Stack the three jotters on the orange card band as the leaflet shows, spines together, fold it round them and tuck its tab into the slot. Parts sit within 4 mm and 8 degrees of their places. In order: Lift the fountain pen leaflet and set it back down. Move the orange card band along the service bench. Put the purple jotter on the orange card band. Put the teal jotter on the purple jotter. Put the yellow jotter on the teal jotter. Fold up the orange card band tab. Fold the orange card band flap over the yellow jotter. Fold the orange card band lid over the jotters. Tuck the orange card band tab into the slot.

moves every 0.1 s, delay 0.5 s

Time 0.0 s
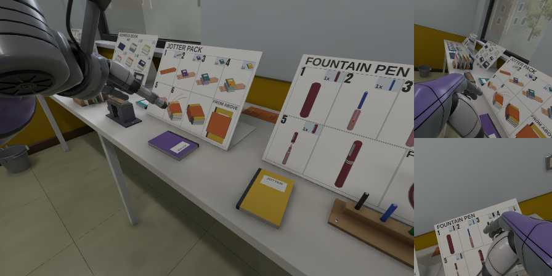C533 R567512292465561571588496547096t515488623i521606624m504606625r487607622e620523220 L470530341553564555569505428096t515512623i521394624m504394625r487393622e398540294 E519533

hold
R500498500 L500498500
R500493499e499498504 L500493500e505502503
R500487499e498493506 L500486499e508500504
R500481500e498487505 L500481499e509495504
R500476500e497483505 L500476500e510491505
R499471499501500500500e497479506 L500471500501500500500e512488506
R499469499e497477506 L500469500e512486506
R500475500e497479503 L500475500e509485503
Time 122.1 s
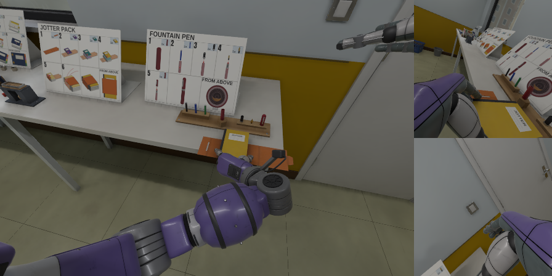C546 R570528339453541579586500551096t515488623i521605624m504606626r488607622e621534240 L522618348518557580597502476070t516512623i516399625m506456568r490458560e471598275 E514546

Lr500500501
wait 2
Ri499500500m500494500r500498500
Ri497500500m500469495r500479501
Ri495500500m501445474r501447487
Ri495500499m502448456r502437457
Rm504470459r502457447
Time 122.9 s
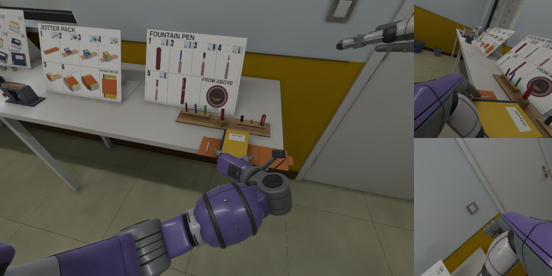C546 R570528339453540579586500551096t515488623i521605624m504606626r488607622e621534240 L522618348518557580597502476071t516512623i516397625m506456574r490460566e471598275 E514546

Rm502491474r501485459
Rm500498489r501499483
Rr501500495
R500502500500499500500t500502501i500498501r501500498 L500498500
R502511499499496499500t500508501i500496500m500500499 L499490497
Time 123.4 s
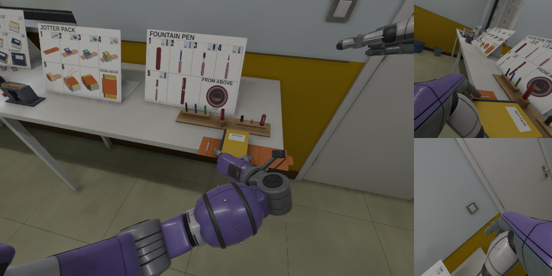C546 R570528339453540579586500551075t515488623i517604624m504553602r488555608e621534240 L522618348518557580597502476071t516512623i516397625m506456574r490460566e471598275 E514546

R505524499499492498500t500511501 L498480495500501500500
R509537498498487497500t500507501i500496500 L498475495499506501500
R511547497497483497500 L498474497498511503500t499497501i499503501
R511553497497481497500 L499477498498515504500t499492501i499505501
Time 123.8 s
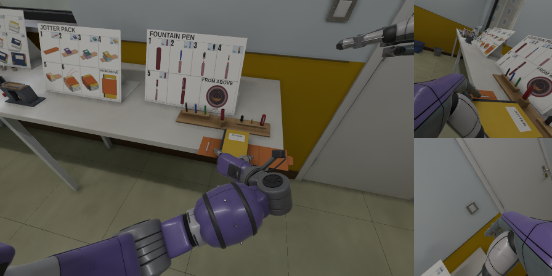C546 R570528339453540579586500551070t515488623i515601625m506544575r490540568e621534240 L522618348518557580597502476071t516512623i516397625m506456574r490460566e471598275 E514546

R511555498497481497500t500499499 L501482499498517503500t500489501e477498510
R510555498497481496500i500498500 L507489499498518503500t500494500i500504500
R510554497497481496500t500509501i500490501m500500498r500501498 L512494499497518504500t500498500i500503500
R509546498498485497500t499500500i499500500m501500500r500501500 L513499498497515503500t500493501i501509501m500500499r500500499
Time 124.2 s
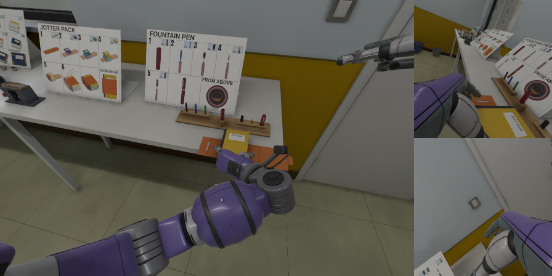C546 R571536339446543573580498560058t515497625i515597625m506544574r490540566e623537233 L521611347521558579596502473071t516512623i516397625m506456574r490460566e469598275 E514546

R508539499499488498500t500508501i500493501m500500499r500500499e500497504 L511500498498512502500t500498500i500501500m500501500r500501500
R505535499499489498500t500497499i500505499m500500501r500500501e499499509 L510500498499511502500t500493501i500504501m500500499r500500499
R506535499498490497500t500502500i500498500r499500500e498507508 L510499499499511502500t500502499i500497499m500500501r500500501
R505538499498491497500t500507500i501493500m500500497r500500497e496521506 L511500499498512502500t500502500
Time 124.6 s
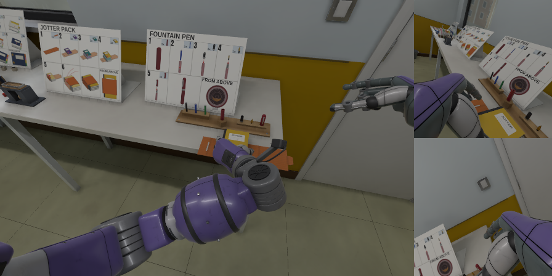C546 R574556337433548557564498577057t516497625i515595626m506544574r490540566e624539223 L522604346533561572589505455059t515503624i515402626m506456574r490460566e460598279 E514546

R505541499499491498500t500498499i500503499m500500501r500500501 L512499499498513502500
R504548499499491498500i500506499m500500501r500500501 L514500498498515503500
R504553499499491498500 L516499498498516503500
R503556499499492498500 L517499498497517503500e493493512
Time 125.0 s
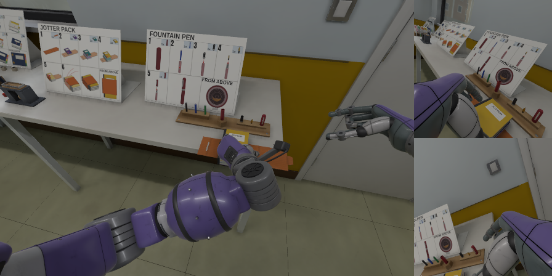C546 R578576336424552539545498589048t515503625i515589627m506544573r490540566e624539225 L528603345545565561577508436052t515499625i515407626m506457574r490460566e457597280 E514546

R502554500499494499500 L518499498497518503500
R501545500500496499500 L518499498497518504500
R500535500500498499500 L518499498497518504500
R500521500500499499500 L517499498497518503500
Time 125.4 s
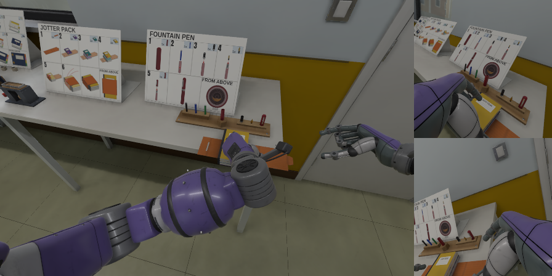C546 R580593335422555528533499594050t515502625i515591626m506544574r490540566e622550227 L533603344553568551563508423055t515501625i515405625m506456575r490460567e454596283 E514546

L517499498497518503500
R500501500 L518499498498518503500e498487515
L519500498498518503500
L516503499497518504500
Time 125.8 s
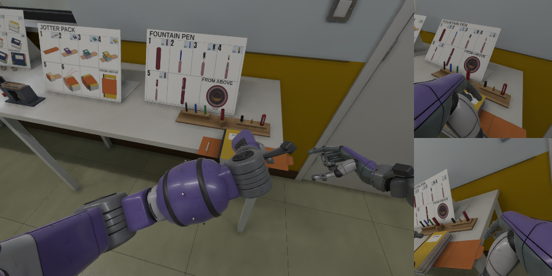C546 R580614334420557520524500597055t515499624i515594625m506544574r490540566e615565231 L541603342560573534542508410055t515501625i515405625m506456575r490460567e452593287 E514546

L513505499497518504500
L508509500497518503500
L504514501497517503500
L501514502498514503500
